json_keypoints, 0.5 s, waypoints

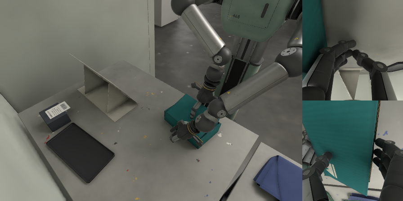R 511 30 898, 19 -4 -98, -97 12 -20, 90, tips 0 -55 145, 23 54 147, 0 53 147, -23 53 147. L 681 0 836, 10 -53 -84, 99 7 7, 0, tips 0 8 145, 23 -2 146, 0 -7 147, -23 -18 146. Base. Camera 1100 263 1583, -50 -49 -71, -68 73 -3
{"right": {"points": [487.8, 34.2, 1015.9, 564.7, 23.2, 909.1, 457.3, 36.3, 887.4], "thumb": [0.0, -54.8, 145.0], "index": [23.0, 53.7, 146.9], "middle": [0.0, 53.3, 146.8], "ring": [-23.0, 53.4, 146.8]}, "left": {"points": [669.8, 63.6, 936.8, 691.3, 0.4, 836.5, 671.4, -1.1, 835.2], "thumb": [0.0, 7.9, 144.8], "index": [23.0, -2.2, 146.0], "middle": [0.0, -6.6, 147.3], "ring": [-23.0, -18.1, 146.0]}, "base": [0.0, 0.0, 0.000]}

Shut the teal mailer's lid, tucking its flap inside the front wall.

{"right": {"points": [500.8, 31.9, 1005.1, 558.6, 23.5, 889.0, 459.7, 35.6, 881.8], "thumb": [0.0, -47.1, 145.8], "index": [23.0, 50.8, 146.9], "middle": [0.0, 49.2, 146.8], "ring": [-23.0, 49.4, 146.8]}, "left": {"points": [669.8, 63.7, 936.3, 691.6, 0.5, 836.2, 671.7, -1.0, 834.8], "thumb": [0.0, 5.9, 144.0], "index": [23.0, -2.4, 146.0], "middle": [0.0, -3.3, 146.1], "ring": [-23.0, -19.0, 146.2]}, "base": [0.0, -0.2, 0.000]}
